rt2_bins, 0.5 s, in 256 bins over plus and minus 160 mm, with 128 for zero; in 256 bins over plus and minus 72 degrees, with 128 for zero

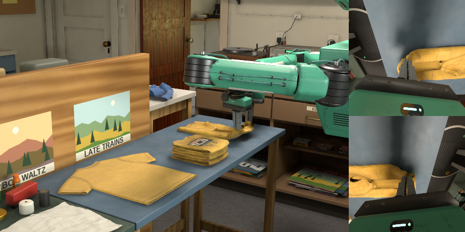R 483 -56 65, -3 10 -99, -98 -22 1, 4. L 482 51 64, -1 -10 -100, 98 -22 1, 2. Base. Camera -327 1707 579, 54 -80 -25, -83 -56 1

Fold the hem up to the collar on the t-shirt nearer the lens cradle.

0 162 128 159 129 130 123 241 162 129 159 127 131 133 255 128 128 128
